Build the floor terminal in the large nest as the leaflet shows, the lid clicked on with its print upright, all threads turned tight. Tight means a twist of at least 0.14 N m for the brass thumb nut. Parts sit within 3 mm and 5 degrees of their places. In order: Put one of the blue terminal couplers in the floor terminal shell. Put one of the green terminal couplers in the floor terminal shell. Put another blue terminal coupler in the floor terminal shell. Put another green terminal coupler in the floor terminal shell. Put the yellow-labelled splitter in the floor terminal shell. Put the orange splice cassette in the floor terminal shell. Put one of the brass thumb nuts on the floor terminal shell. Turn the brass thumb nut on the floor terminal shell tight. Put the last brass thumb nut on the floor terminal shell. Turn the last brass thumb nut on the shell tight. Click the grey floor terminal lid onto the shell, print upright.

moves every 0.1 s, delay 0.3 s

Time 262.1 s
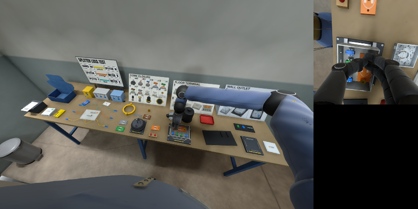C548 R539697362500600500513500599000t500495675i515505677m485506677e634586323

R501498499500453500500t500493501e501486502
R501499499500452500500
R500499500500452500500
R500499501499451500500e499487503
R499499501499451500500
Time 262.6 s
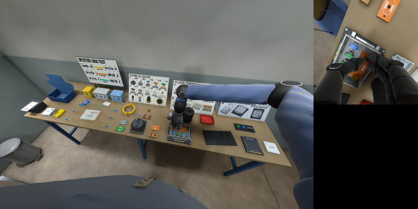C548 R540695361500600500467500594009t500483676i515515678m485515678e634575325

R500498501500452500500e497484504
R499499500500452500500
R499499500500452500500
R499499501499453500500
R499499501499455500500e495487504
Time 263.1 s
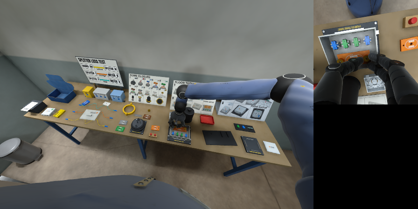C548 R540694362500600500405500532011t500482676i515516678m485516678e632568327

R498498501500456500500e498491502
R498498500500455500500
R498499500500453500500
R498499501500452500500
R498499500500451500500
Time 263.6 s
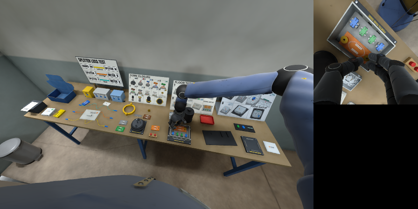C548 R540695363500600500414500449011t500482676i515516678m485516678e630561329

R497499500500450500500e493483505
R498499499500450500500
R498498499499450500500
R498499499499451500500e490484505
R498503499500468500500
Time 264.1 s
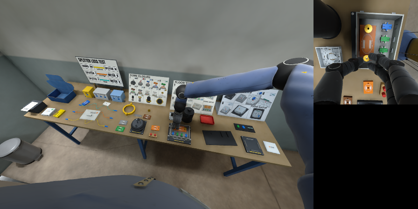C548 R539695363500600500487500401011t500482676i515516678m485516678e626554332

R498508499500488500500
R499508499
R499506500
R499505499
R498504499
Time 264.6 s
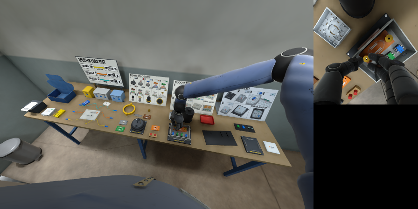C548 R539696363500600500551500414011t500482676i515516678m485516678e622549334

R499503499
Rt500501500
hold
hold
Rt500507498i500494498m500494498
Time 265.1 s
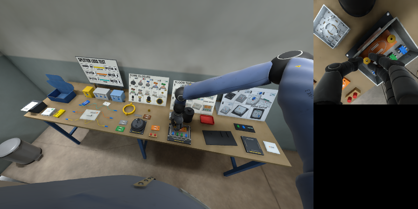C548 R539699363500600500551500414012t500482676i515517678m485516678e622551334

Rt500516493i500488495m500487495
Rt500523489i500482492m500481492
Ri500483493
R499500499500507500500
R499500499500523500500
R499500499500535500500
R500501498501539500500
R499503498501540500500t500510496i500494498m500485494e506517496
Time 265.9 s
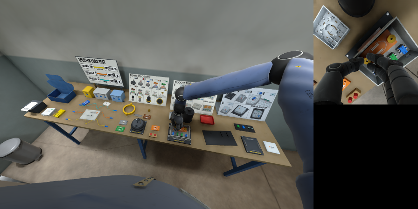C548 R539699363500600500548500412005t500485675i515510676m485514678e622551334

R499503499500541500500
R499503499499540500500t500511495i500493497m500484494
R499503498500540500500
R499503499500533500500e505514496
R498504499500519500500
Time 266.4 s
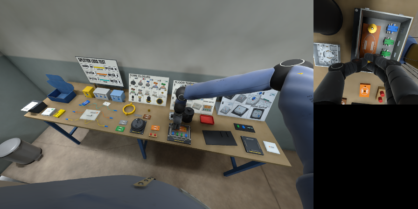C548 R540698364500600501481501402000t500494672i515505674m485513677e627558332

hold
hold
R498500499t500512494
R498497499t500506497i500497498m500488495
R498494499t500495502i500507502m500498499
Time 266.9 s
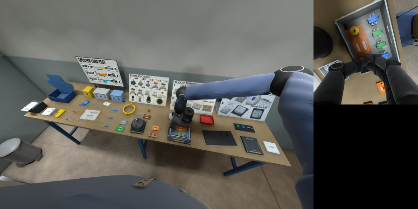C548 R540698364500600501440501420000t500494672i515505674m485513677e629563330

R498490499t500486504i500515503m500507500
R498488499t500485504i500516504m500509501
R498490499i500512503
R499492499i500505501
R499492500i500501500m500501500
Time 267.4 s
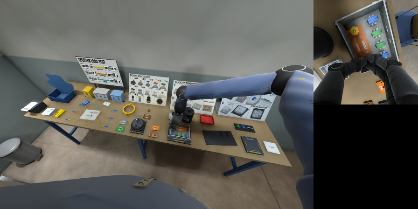C548 R540697363500600501440500420001t500488674i515510676m485513677e629562329

R499493500
R499494500
hold
hold
hold
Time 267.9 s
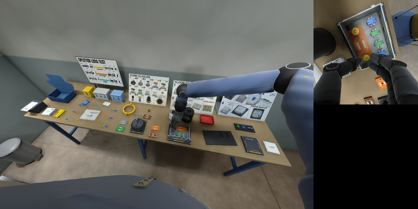C548 R540693363500600500440500420020t500478676i515521678m485521678e630559329

R508499497500502499500
R518498495500505500500t500505499i500496499m500496499
R528498493500508500500t500503500i500497500m500497500
R533499492500509500500t500504499i500497499m500497499e527497481
R533500493500509500500t500510496i500492497m500492497
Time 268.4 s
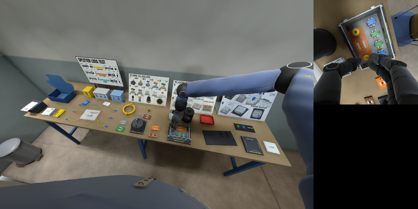C548 R541692363500600500439500421020t500478676i515521678m485521678e631559329

R530500493500508500500t500501500i500499500m500499500
R521505494500506500500t500505498i500496499m500496499
R512509497500504499500t500496503i500502502m500502502
R504511499t500502500i500499500m500499500
R500510499t500496502i500503501m500503501
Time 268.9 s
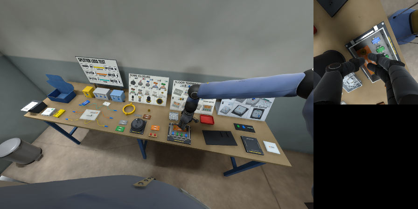C548 R558692359500600501428500431005t500487674i515514676m485514676e645557319

R499510499i500501501m500501501
R499509499500500500500
R499506499
hold
hold
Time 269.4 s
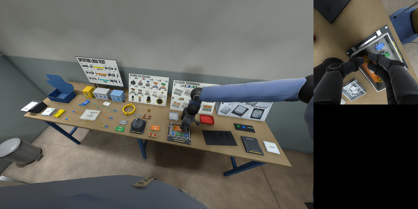C548 R561698358500600500425500434010t500484676i515516678m485516677e646562317

Ri500495500
hold
Ri500495500
Rt500504499i500497499m500497499
Rt500513495i500491496m500490496
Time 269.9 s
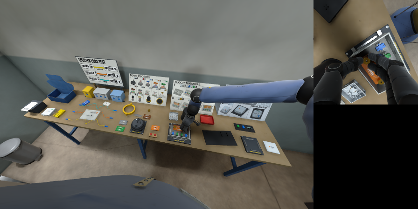C548 R561699359500600500425500434011t500482676i515514678m485516678e646563317

Rt500521490i500485492m500484493
R498500499500507500500t500523489i500483492m500483493
R498500499500521500500m500483493
R498500498500532500500e504508496
R499500498500536500500
R498500498500536500500i500486494m500482493
R498500499500536500500t500521490i500488495m500480492
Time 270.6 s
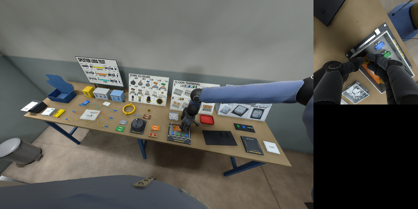C548 R561699359500600500417500445006t500484675i515511677m485515677e647564316

R498501499500536500500i500494497m500480491
R498503498500536500500t500510496i500495498m500487495e502512496
R498503498500528500500i500495498m500486495
R498503499500514500500t500511495i500494497m500485494
R498504499500505500500t500512495
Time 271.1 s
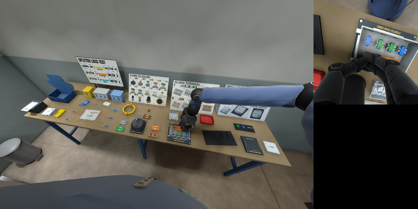C548 R562698358500600500400500507000t500493672i515502674m485512677e649569315

Rt500513494i500493497m500484493
hold
R498502499t500510495i500495497m500486494
R498499499t500501500i500505501m500495497
R498495499t500489503i500515503m500504500
R498492499t500485504i500518504m500508501
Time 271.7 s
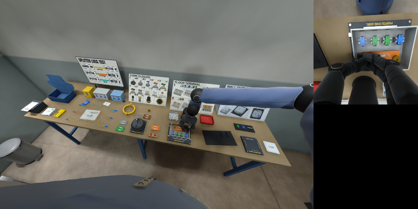C548 R562699358501600500405500531000t500493672i515502674m485512677e649571314

R499490499t500487504i500516504m500509502
R499490499m500506501
R499491499i500503501m500502501
R499492499
R499493500
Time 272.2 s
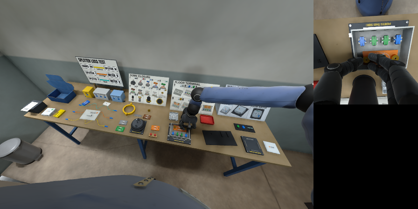C548 R561696358500600500405500532016t500480676i515518677m485519678e649569313

R499493500
hold
R498497499
hold
hold
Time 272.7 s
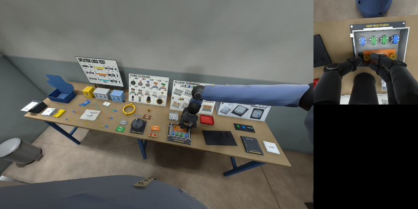C548 R561692358500600500405500532020t500478677i515521678m485521679e650567313

R499499500
hold
R499497499
R499489499e501491500
R499479500e499475503
R499469500e499464503
R499462499
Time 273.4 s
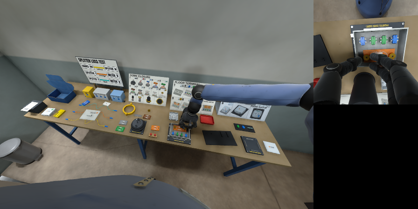C548 R561691358500600500405500532020t500478677i515521678m485521679e650567313

R498457499e505468496
R499455499e503466496
R499457500e498458498
R499462499e499460496
R499471500e499471496
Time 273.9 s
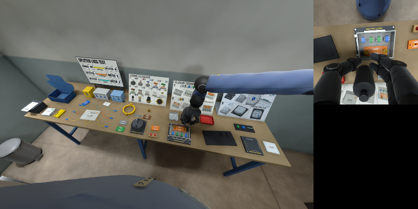C548 R561673358500600501405500532020t500478677i515521678m485521679e651551314

R499479499e498477497
R499488500e498486499
Re499496500
hold
hold
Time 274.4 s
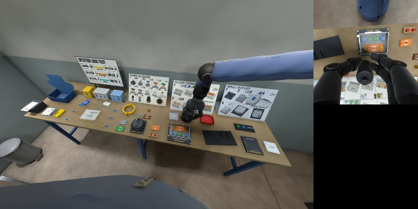C548 R562657358500600500405500532020t500478677i515521678m485521679e650531312

hold
B499504500
B497510501
B496517502
B494524503
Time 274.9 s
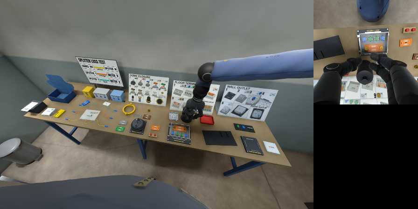C548 R561657358500600500405500532020t500478677i515521678m485521679e649530312

B492531503
B490538504
B488544505
B487549506
B485555506
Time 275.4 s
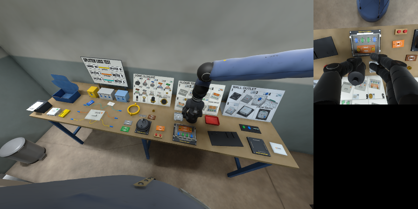C548 R560657358500600500405500532020t500478677i515521678m485521679e650530312

B484560507
B483563507
B483566508
B482569508
B482570508
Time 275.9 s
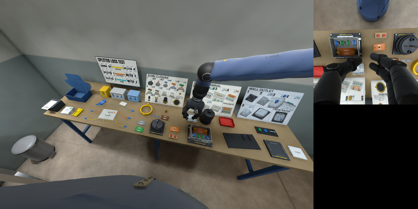C548 R561657358500600500405500532020t500478677i515521678m485521679e652530312

B481571508
B481570508
B481569508
B482569508
B482567507
